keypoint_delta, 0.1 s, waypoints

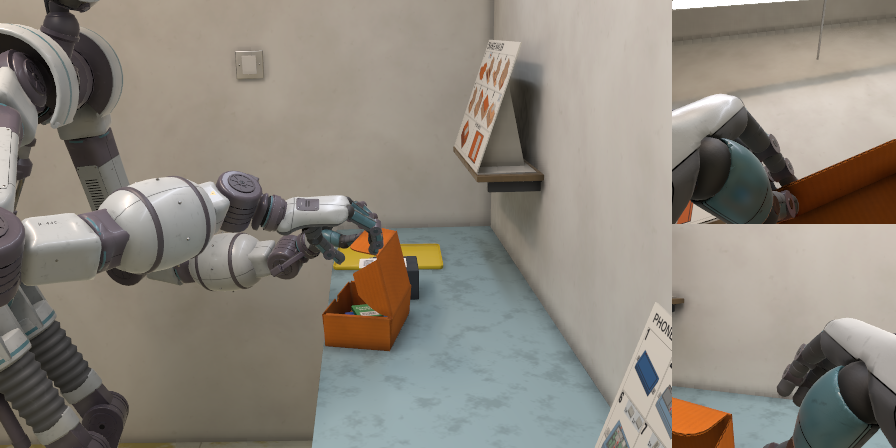R 22 397 1401, 48 78 40, 88 -43 -22, 52, tips 22 22 153, 30 94 154, 6 93 154. L 57 424 1631, 85 10 -52, -8 100 5, 0, tips 21 -48 153, 31 -66 155, 6 -66 153. Base. Camera 1388, -1 24 97, 100 3 0

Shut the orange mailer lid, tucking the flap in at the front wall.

R490471567494524426484530449t500504500i500497500m500497500 L506512498501500501501500501t499489497i499510497m501506497 B500500500
